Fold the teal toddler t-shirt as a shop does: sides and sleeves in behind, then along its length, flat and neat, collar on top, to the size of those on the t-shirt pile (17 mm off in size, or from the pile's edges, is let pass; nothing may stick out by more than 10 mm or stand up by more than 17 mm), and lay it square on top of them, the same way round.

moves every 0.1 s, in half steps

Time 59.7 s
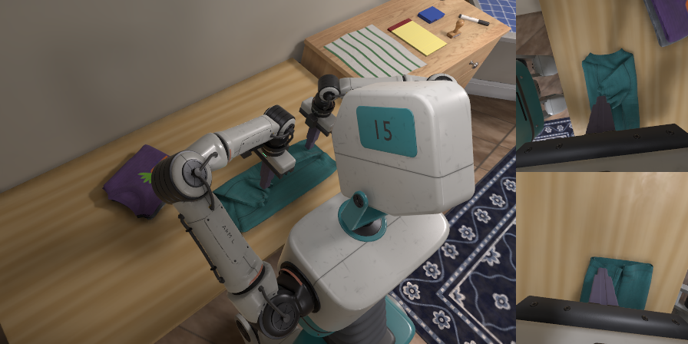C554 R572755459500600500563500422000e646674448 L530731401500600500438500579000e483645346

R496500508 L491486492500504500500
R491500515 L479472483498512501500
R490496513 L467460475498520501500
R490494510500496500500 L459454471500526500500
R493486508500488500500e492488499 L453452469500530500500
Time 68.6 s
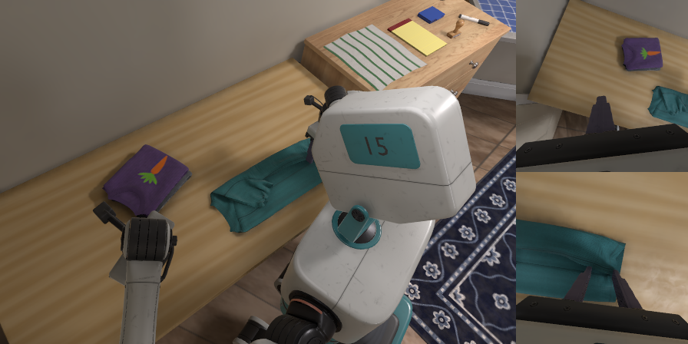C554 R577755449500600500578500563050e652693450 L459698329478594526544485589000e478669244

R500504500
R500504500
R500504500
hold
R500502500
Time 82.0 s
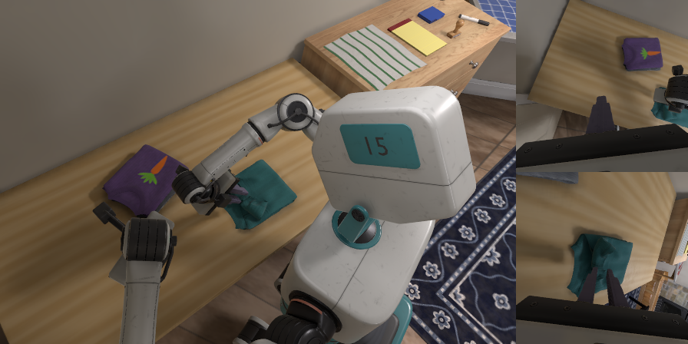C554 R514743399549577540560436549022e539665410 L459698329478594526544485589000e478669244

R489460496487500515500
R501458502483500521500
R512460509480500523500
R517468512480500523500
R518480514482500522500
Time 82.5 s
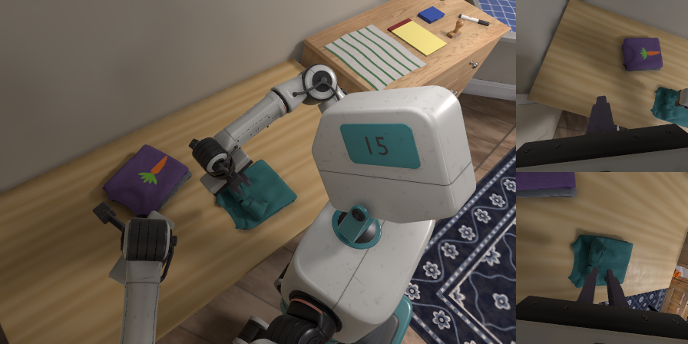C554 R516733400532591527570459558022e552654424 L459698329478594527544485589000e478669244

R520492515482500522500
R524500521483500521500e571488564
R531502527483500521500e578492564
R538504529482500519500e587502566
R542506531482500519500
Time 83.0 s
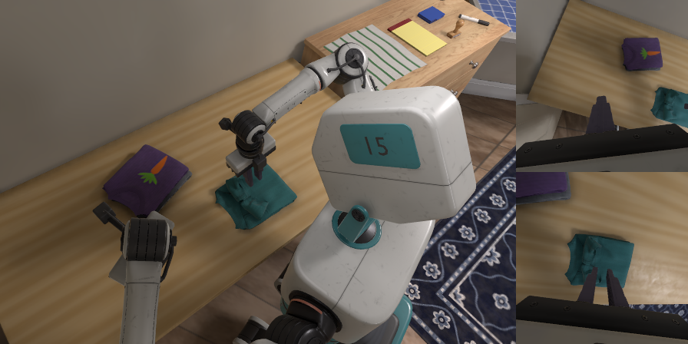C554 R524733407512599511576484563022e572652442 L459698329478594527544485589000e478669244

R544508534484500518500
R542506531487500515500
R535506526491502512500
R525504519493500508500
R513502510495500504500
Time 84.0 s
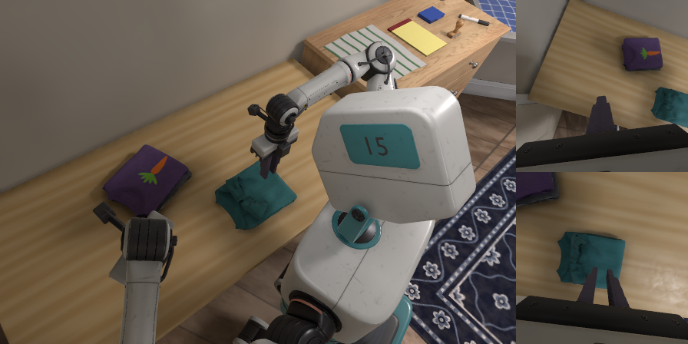C554 R533735414500600500577500563022e596658455 L459698329478594526544485589000e478669244

R499510498498500501500
R500510497498500504500
R502510499498500504500
R500512497497500502500
R499512498497500502500
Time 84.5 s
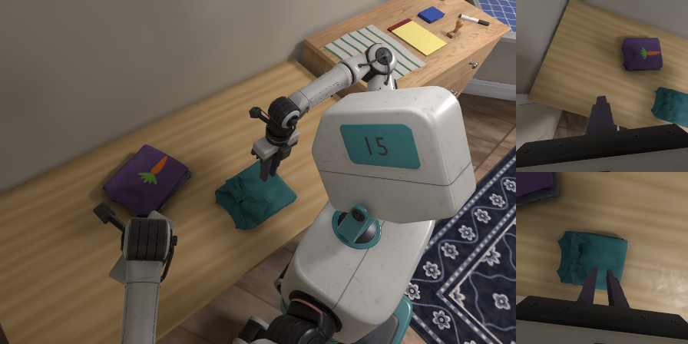C554 R533738413497600498577504563022e597660456 L459698329478594526544485589000e478669244

R499512498497500502500
R500510497497500502500
R500510497498500504500
R500510497
R500512497497500502500e506500501
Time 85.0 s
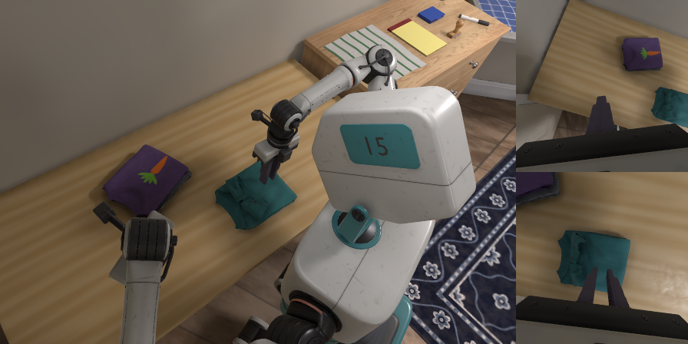C554 R533741413495600496577507563022e598662457 L459698329478594526544485589000e478669244

R499512498497500502500e506502501
R499510498498500504500
R499510498
R499512498497500502500
R500512500497500502500
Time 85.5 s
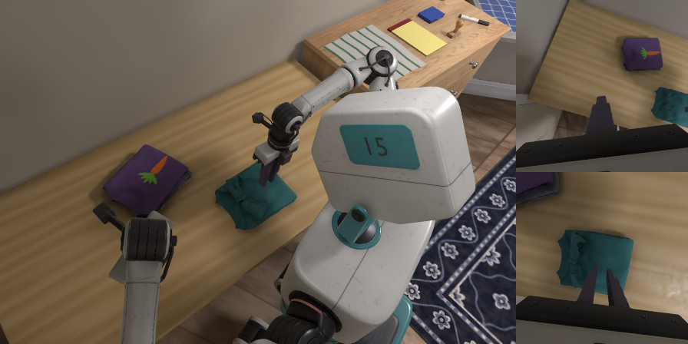C554 R533744412492599493577511563022e600664458 L459698329478594526544485589000e478669244

R500512500497500502500
R499512498
R499512498498500504500
R502510499498500504500
R502510499497500502500
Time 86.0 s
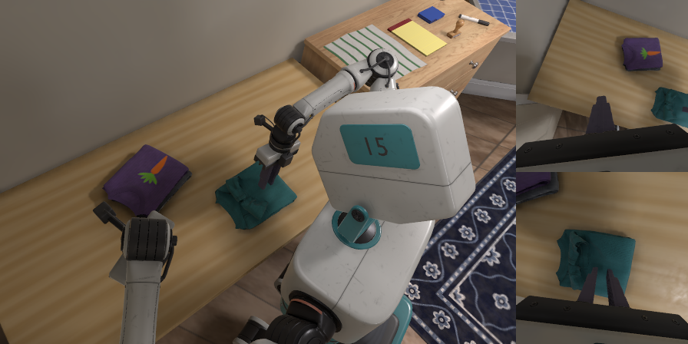C554 R533747412489599491577514563022e602666459 L459698329478594526544485589000e478669244

R499512498
R500512500
R500512500
R500512500
R500510500
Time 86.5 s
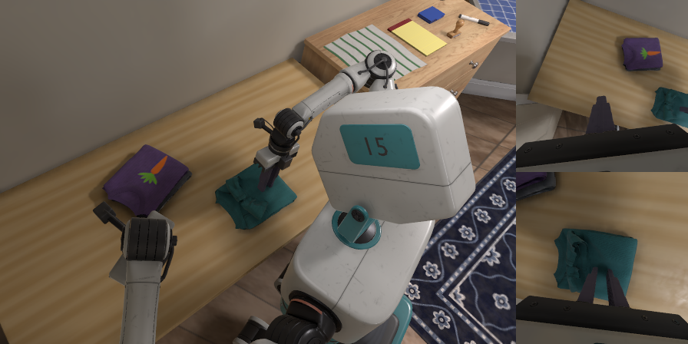C554 R533750412489599490577515562022e601668459 L459698329478594526544485589000e478669244

R500510500
R500512500
R500512500
R500510500
R500510500
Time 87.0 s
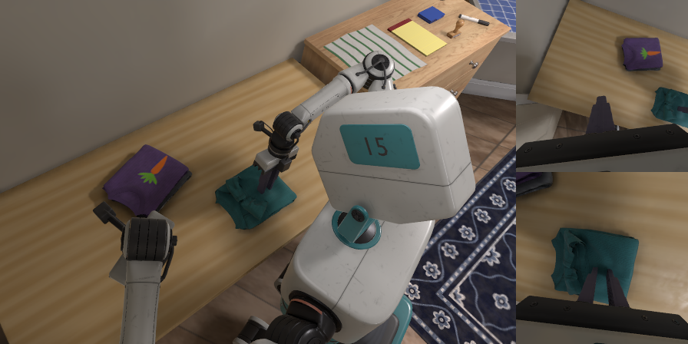C554 R533753412489599490577515562022e601669460 L459698329478594526544485589000e478669244

R500512500
hold
hold
hold
R489498493500500503523
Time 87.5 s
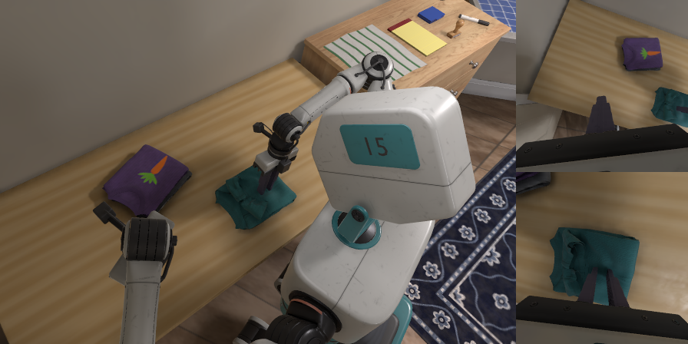C554 R533754412489599490577515562022e600670460 L459698329478594526544485589000e478669244

R482496486
R487498490500500503500
hold
hold
R500500500
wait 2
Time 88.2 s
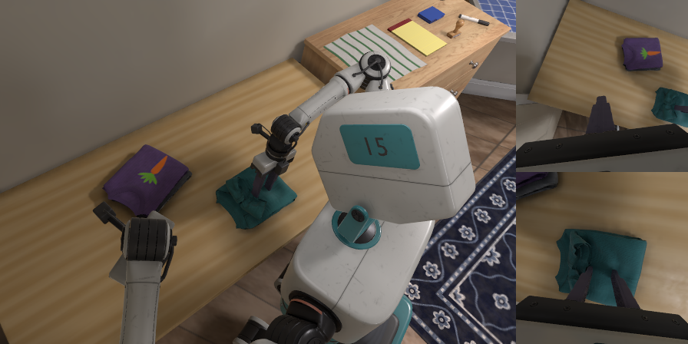C554 R530754410487599490576516563045e598670459 L459698329478594526544485589000e478669244

hold
R492498493499502498523e486490495
R486498488
R490498490
R496500495500500500500
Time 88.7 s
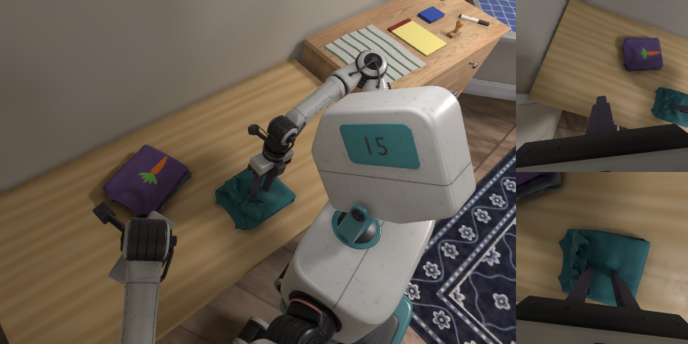C554 R529753408488599490577516562053e595668459 L459698329478594526544485589000e478669244

hold
R498500501
hold
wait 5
R500502503
hold
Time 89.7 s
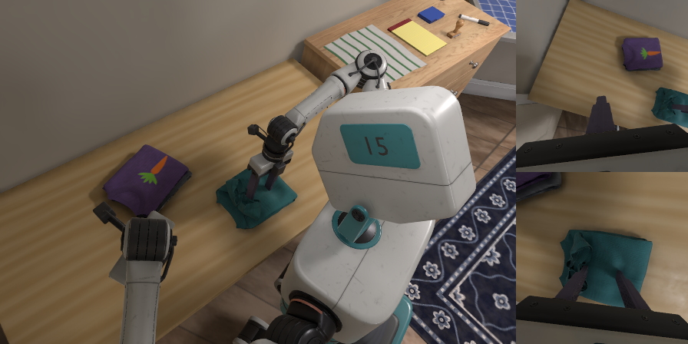C554 R528753408488599490577516562068e595668459 L459698329478594526544485589000e478669244

R500500500
hold
R500500500
hold
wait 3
R489498489502498499531
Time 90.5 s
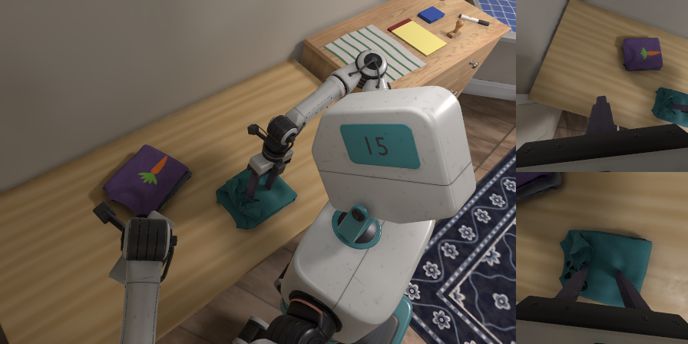C554 R528753408488599490577516562068e595668459 L459698329478594526544485589000e478669244

R480496480
R483496485
hold
hold
hold
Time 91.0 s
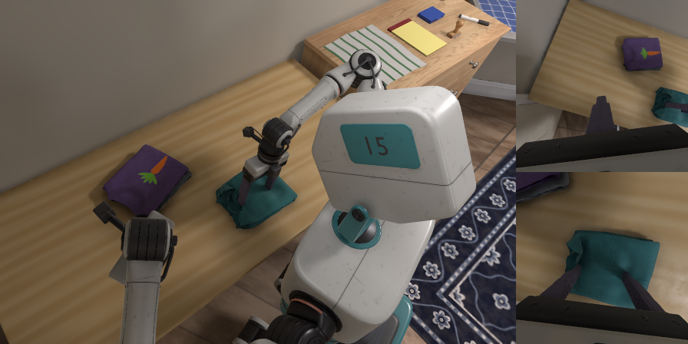C554 R525753406488599491577515563099e590667457 L459698329478594526544485589000e478669244

hold
hold
R489498493498500501530
R480498485
R485498487
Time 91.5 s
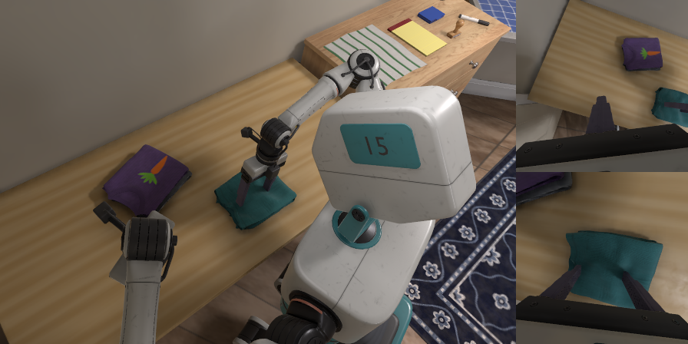C554 R523752404488599490576516563099e588667457 L459698329478594526544485589000e478669244

hold
hold
hold
hold
hold
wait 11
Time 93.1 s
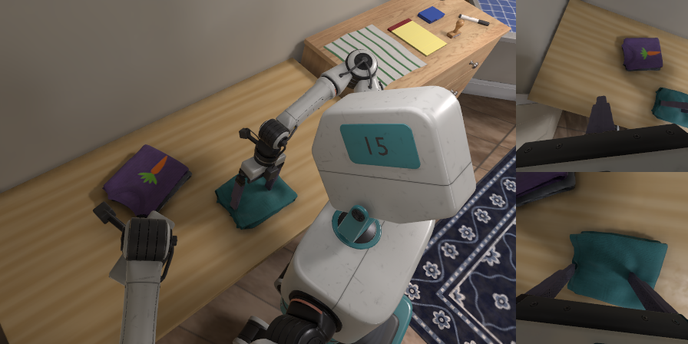C554 R523752404488599490576516562128e587667456 L459698329478594526544485589000e478669244

R500482500
R500464500
R501454502
R504454505e516476495
R519462518502502499500
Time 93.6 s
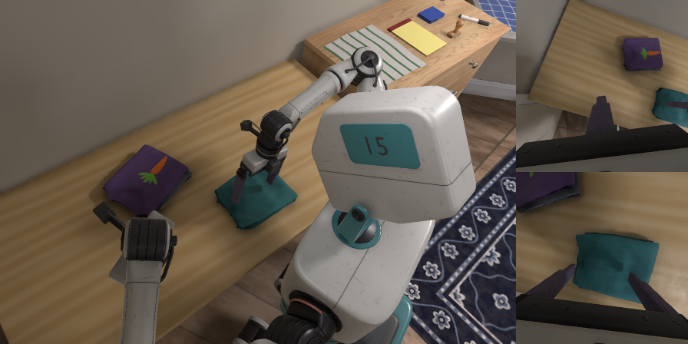C554 R523744404488599490576516562128e590663456 L459698329478594526544485589000e478669244

R536470533503502498500
R552478543
R557482550500500497500
R555490548502500496500
R550500545
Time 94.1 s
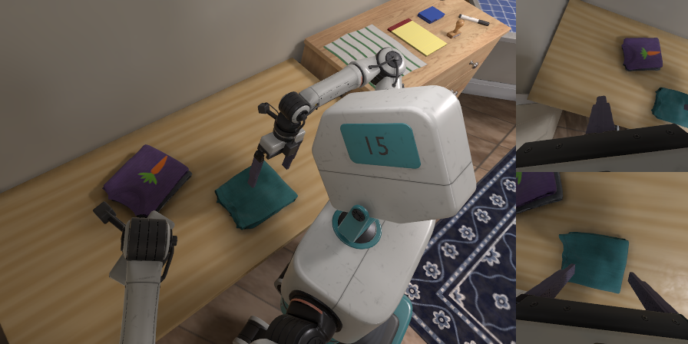C554 R536737415489599491577514562128e608665459 L459698329478594527544485589000e478669244

R545512538
R539520533e550522502
R530522525
R518518516
R511510507
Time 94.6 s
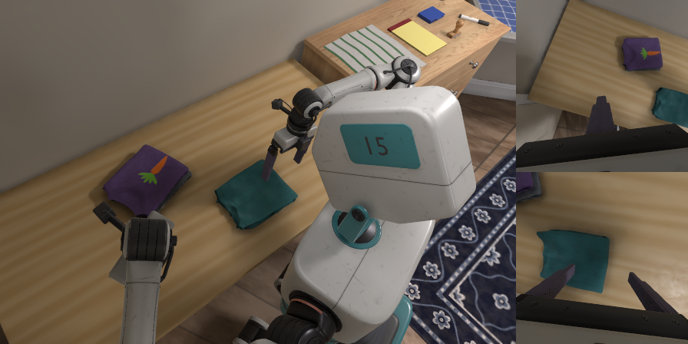C554 R545741423490599492577513562128e620672460 L459698329478594527544485589000e478669244

R504504502
hold
hold
R498508501500500500460
R498518501500498500460
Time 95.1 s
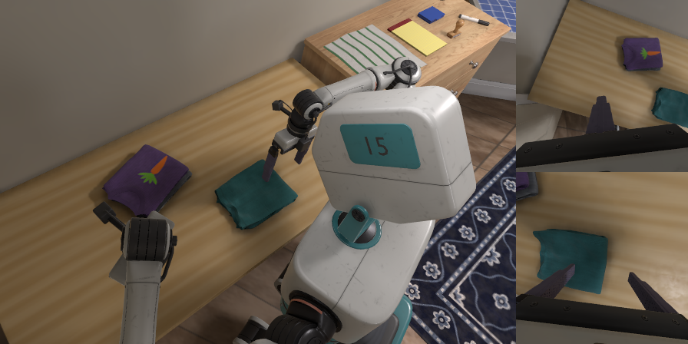C554 R545743424490599492577513562128e621672460 L459698329478594526544485589000e478669244

R500522500500498500460
R500520500500500500460
R500520500500500500460
R500518500502500499460
R500512500502500499460
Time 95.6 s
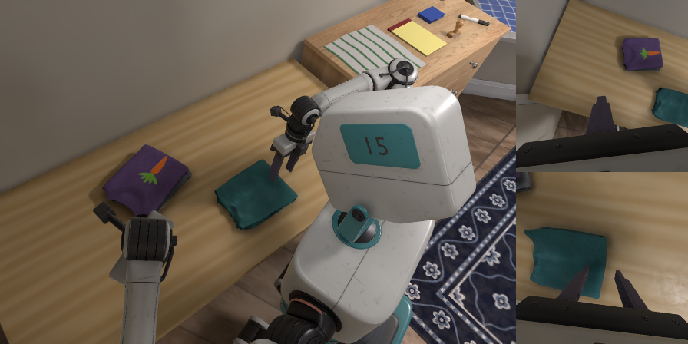C554 R545749424491599493577512563052e619674461 L459698329478594526544485589000e478669244

R500504500500500500500
hold
hold
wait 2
R500508500
R500516500
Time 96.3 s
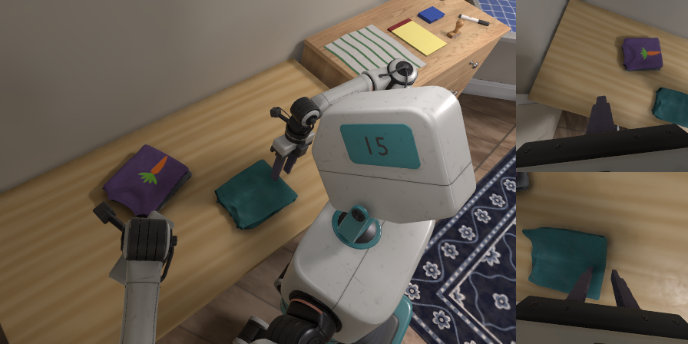C554 R545750424491599492577512563044e619674461 L459698329478594526544485589000e478669244

R500520500
R498520501
R500520500
R500518500
R500512500
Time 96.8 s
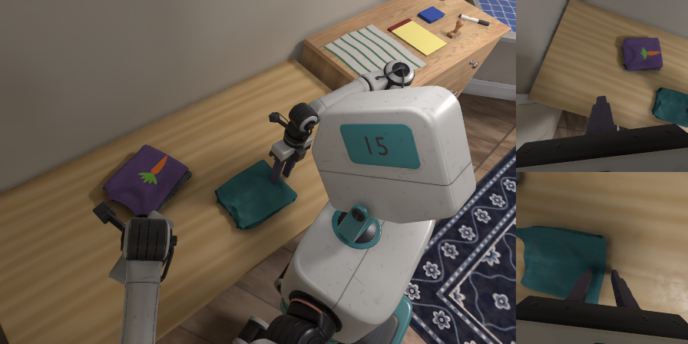C554 R545755424491599492577512563044e619676461 L459698329478594526544485589000e478669244

hold
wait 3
R500502500
R500504500
hold
R500502500
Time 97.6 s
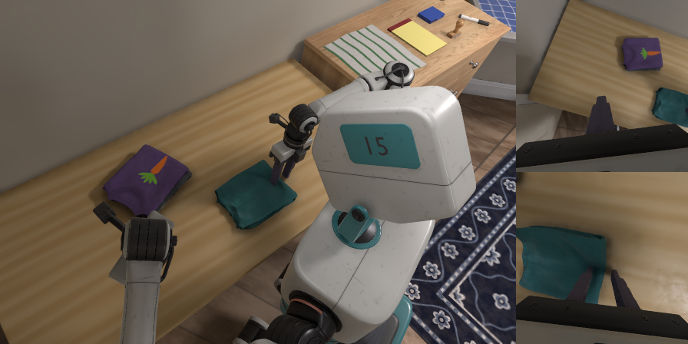C554 R545756424491599492577512563044e618677461 L459698329478594526544485589000e478669244

R500504500
hold
hold
R499502498
R499504498
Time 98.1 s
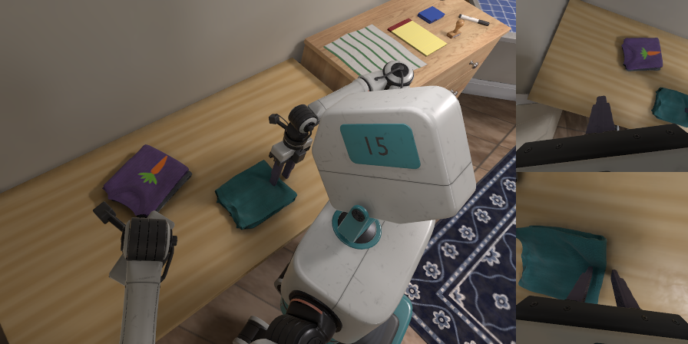C554 R545756424491599492577512563044e618677461 L459698329478594526544485589000e478669244

R500504500
R500504500
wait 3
R500502500500500500488
R495502497497500502500
R492502493497500505500
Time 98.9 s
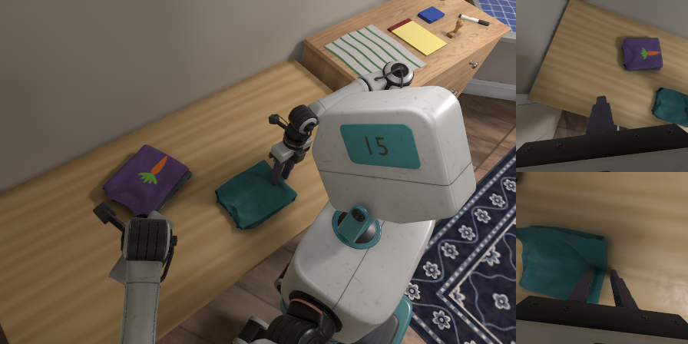C554 R545757423490599491577514563032e618677461 L459698329478594526544485589000e478669244

R496504495
hold
hold
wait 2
R495502497495500504489
R489502493492500506500
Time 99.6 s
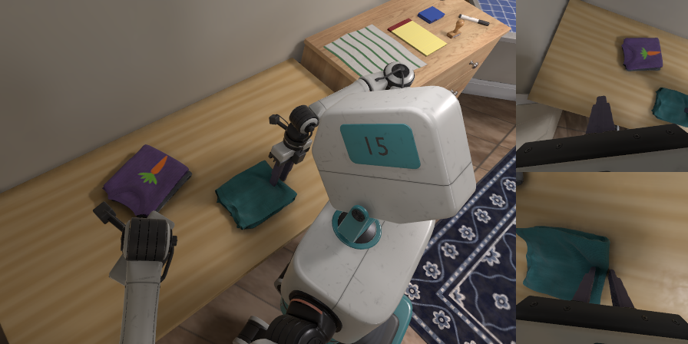C554 R544757423487599489576517562032e620678461 L459698329478594526544485589000e478669244

R493502495495500507500
hold
R500502500
hold
hold
hold
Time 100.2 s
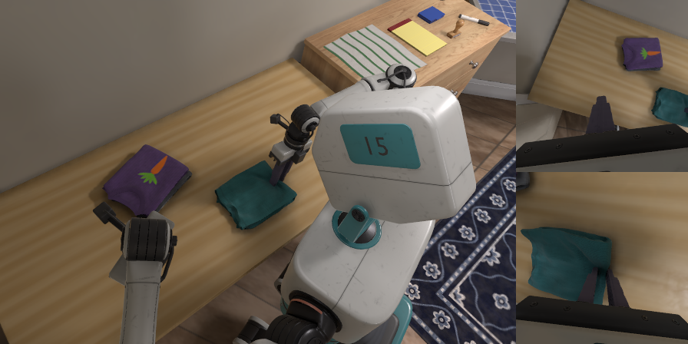C554 R543757422484598487576521562021e621679461 L459698329478594526544485589000e478669244

R498502497495500504490
R493502495492500509490
R495502497493500508490
hold
R499502498498500501494
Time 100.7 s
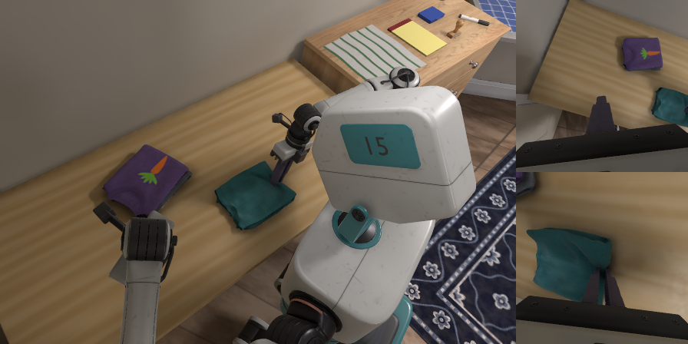C554 R542757421479596483575527561006e625681461 L459698329478594526544485589000e478669244

R500502500500500500494
hold
hold
hold
R503494500500500500500
R504480502498500501500
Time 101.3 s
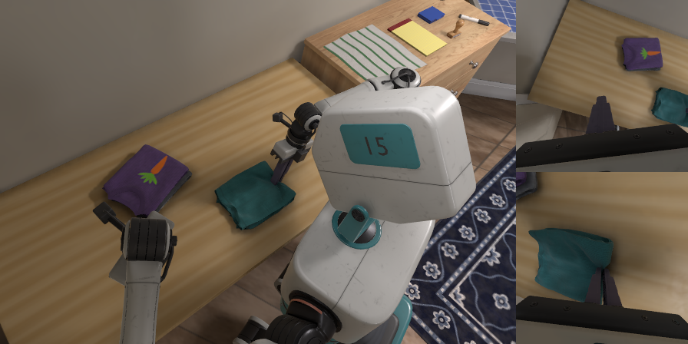C554 R542755421479596483575527561006e625681461 L459698329478594526544485589000e478669244

R502466503497500502490
R501454502
R499450498
R495452497
R489454493
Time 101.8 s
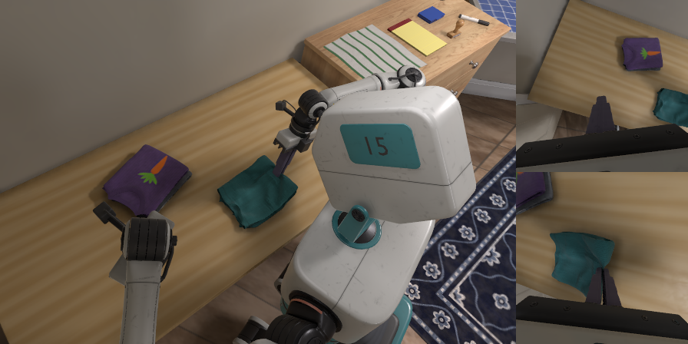C554 R542743421478596482575529560005e627679460 L459698329478594526544485589000e478669244

R487454490e484476500
R486454488e483470498
R483454488
R482456486
R482460486502500499500
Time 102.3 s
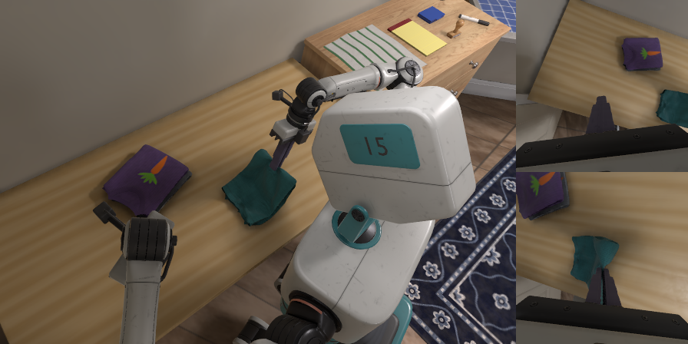C554 R538731418479596482575528560005e622672460 L459698329478594526544485589000e478669244

R480462485505500496500
R479462483505500493500
R477462480503500495500
R477464480503500495500
R474464480505500496500
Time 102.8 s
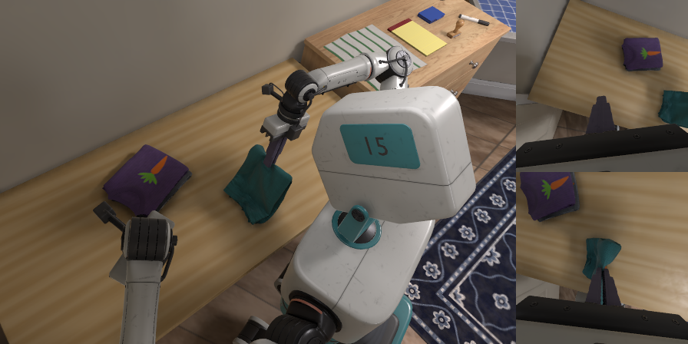C554 R532720413484598486576521561005e610663458 L459698329478594526544485589000e478669244

R474466480506500495500e454458480
R474466480505500493500
R474466480505500493500
R471470479505500493500
R470470478505500493500
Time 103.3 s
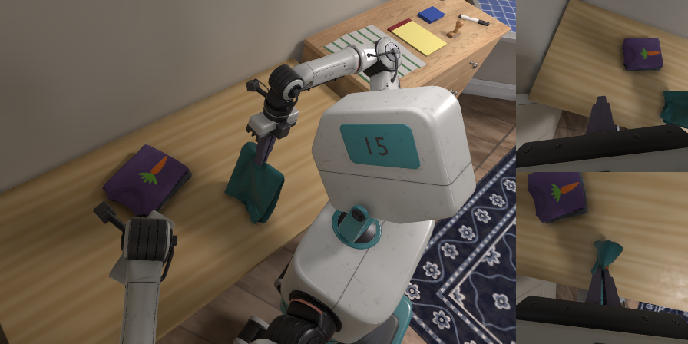C554 R524711407490599491577513562005e597653452 L459698329478594526544485589000e478669244

R470470478505500493500
R471470479505500493500
R471470479505500493500
R474466483506500495500e462472464
R479464486506500495500e470472465
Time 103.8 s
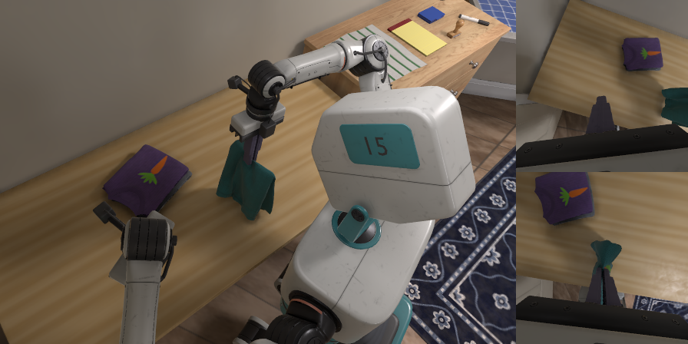C554 R517703401496600496578505563005e584646443 L459698329478594526544485589000e478669244

R483462488503500495500e472478468
R484462492503500495500
R486464495505500496500
R490470497503500498500
R494478499
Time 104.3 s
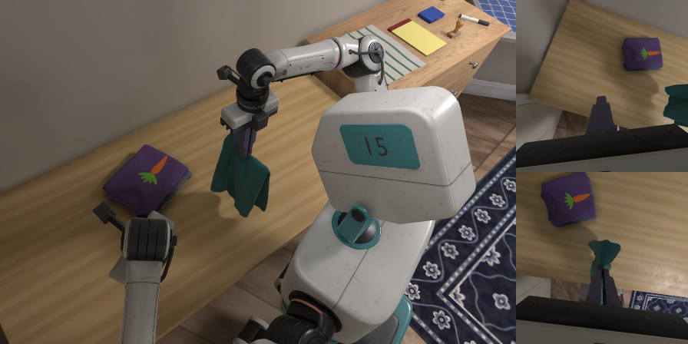C554 R513693400500600499578501563005e578641436 L459698329478594526544485589000e478669244

R497488500502500499500
hold
hold
hold
hold
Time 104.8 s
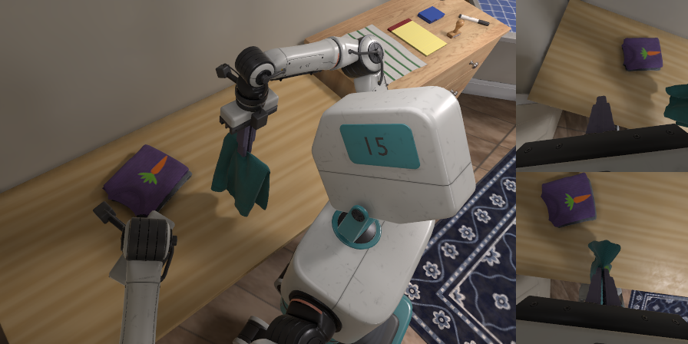C554 R513692400500600500578500563005e577640435 L459698329478594526544485589000e478669244

hold
hold
hold
hold
hold
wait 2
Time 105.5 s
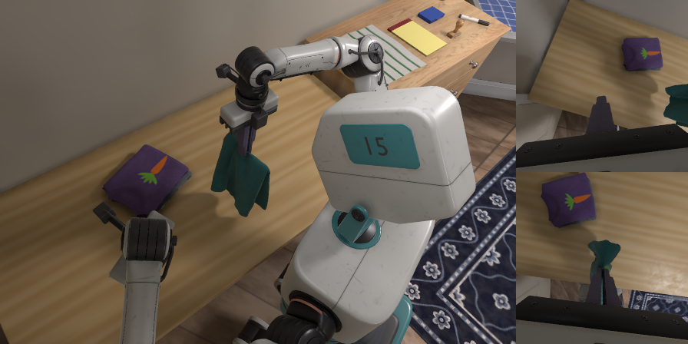C554 R513693400500600500578500563005e577640435 L459698329478594526544485589000e478669244

hold
hold
hold
hold
hold
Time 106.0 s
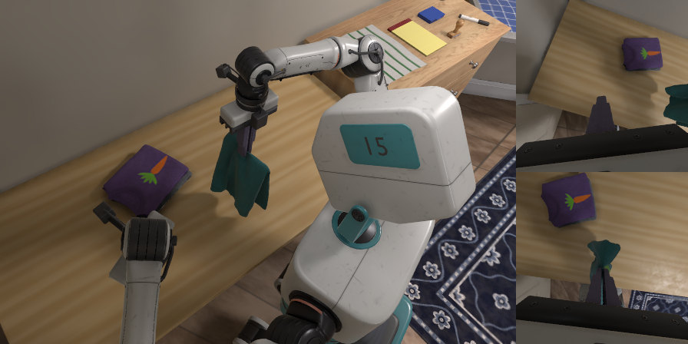C554 R513693400500600500578500563005e577640435 L459698329478594526544485589000e478669244

B501500507
B505500523
L499500498 B509500540
R497500500500498497500 B511501552
R499500498 L500500497 B511501555
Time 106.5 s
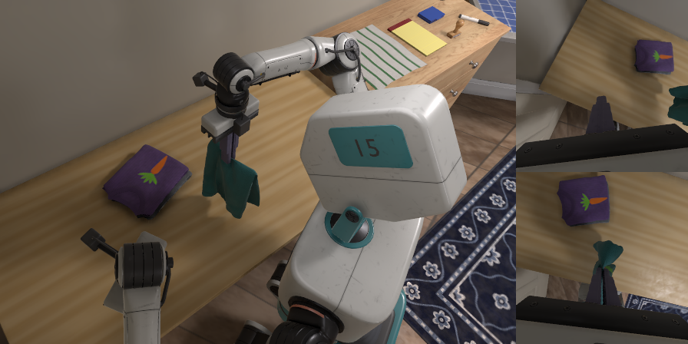C554 R501693392501600500569500573005e563641435 L457698315475594523532485594000e485669235

B510500548
B507500533
L500500503 B503500514
R501500502 L500500503
hold
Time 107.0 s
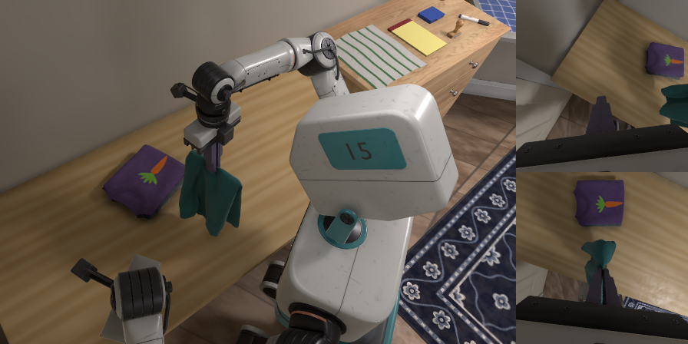C554 R494693387501600500563499578005e550641434 L457698306473594521525485596000e493669227

hold
hold
hold
R497498500500508500500
R492496499498518501500
